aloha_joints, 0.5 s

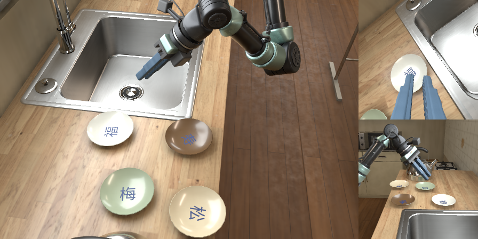R joints -83 34 63 130 -67 -101 -118, 437 33 169, 44 -46 -77, -89 -17 -41, 13. Torso joints 683. Camera 749 597 704, -40 -54 -74, -80 59 0
[-1.444, 0.595, 1.103, 2.270, -1.174, -1.761, -2.052, 0.16, 0.683]

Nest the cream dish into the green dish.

[-1.881, 0.357, 1.335, 2.345, -0.770, -1.700, -1.719, 0.16, 0.683]
